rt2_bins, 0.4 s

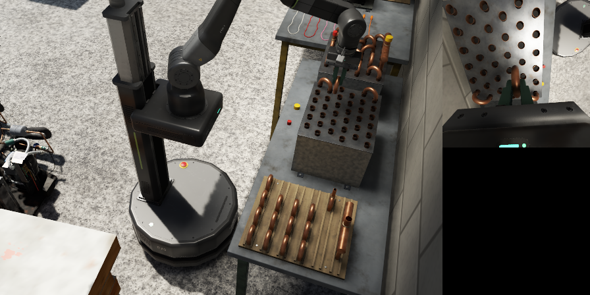R 598 150 312, 0 -1 -100, -100 1 0, 14. Base. Camera 601 -1128 1254, -23 64 -73, 94 33 0

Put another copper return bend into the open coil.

0 144 182 99 128 128 128 255 128 128 128
